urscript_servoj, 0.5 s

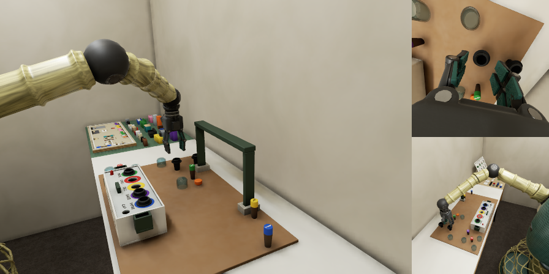R joints 108 10 56 73 -62 -68 -34, 870 50 121, -1 -1 -100, 100 -6 0, 58. Torso joints 653. Base. Camera 436 -1068 538, 45 84 -30, 87 -48 -5
servoj([1.8852, 0.1753, 0.9704, 1.2796, -1.0856, -1.1877, -0.5996])
rq_move(122)
set_torso([0.653])
set_base([0.000, 0.000, 0.0000])

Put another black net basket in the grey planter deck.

servoj([1.8721, 0.1689, 0.9635, 1.2701, -1.0971, -1.1697, -0.5987])
set_base([0.000, 0.000, 0.0002])
